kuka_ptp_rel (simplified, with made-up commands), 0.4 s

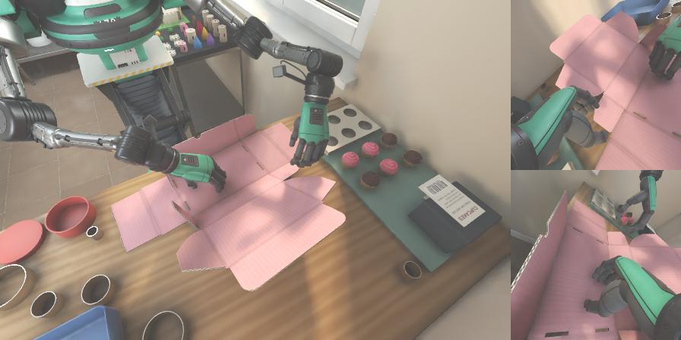R joints 51 14 -52 77 62 -67 -32, 517 52 868, 1 1 -100, 27 96 1, 45, tips 15 17 125, 21 76 125, 4 77 125, -13 77 122, -28 79 109. L joints 45 36 -17 73 64 -78 -20, 588 290 929, -13 -17 -98, -88 47 4, 47, tips 15 -15 125, 21 -78 125, 4 -77 125, -13 -78 122, -27 -79 109. Torso joints 294. Base. Camera 883 3 1397, -51 29 -81, 50 87 0

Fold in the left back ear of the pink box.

R: PTP_REL {A1 -0.01, A2 0.01, A3 -0.01, A4 0.06, A5 -0.03, A6 -0.01, A7 0.04}
R: GRIP(29.5)
L: PTP_REL {A1 -0.37, A2 -1.93, A3 -0.32, A4 -5.26, A5 -3.35, A6 3.99, A7 5.08}
L: GRIP(42.2)
L: SET_thumb({thumb_x 0.1, thumb_y -3.8, thumb_z -0.4})
L: SET_index({index_x 0.0, index_y 2.8, index_z -0.7})
L: SET_middle({middle_x 0.8, middle_y 1.1, middle_z 0.0})
